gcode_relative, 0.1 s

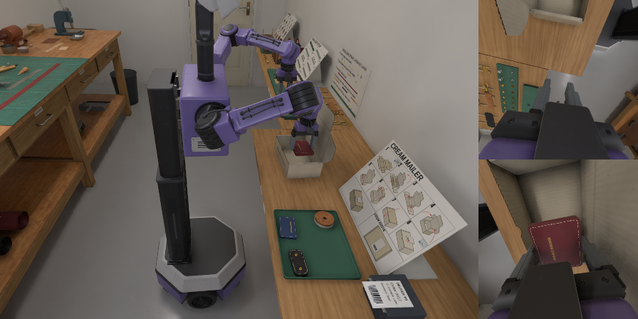R 476 -7 117, 0 0 -100, 100 4 0, 84. L 440 279 247, 0 0 -100, -100 0 0, 31. Base. Camera 44 -1055 841, 11 79 -60, 99 -11 5

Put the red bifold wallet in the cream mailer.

T1 G91 G1 X-0.4 Y17.5 Z-12.9 A0.0 B0.0 C0.0 S74.0
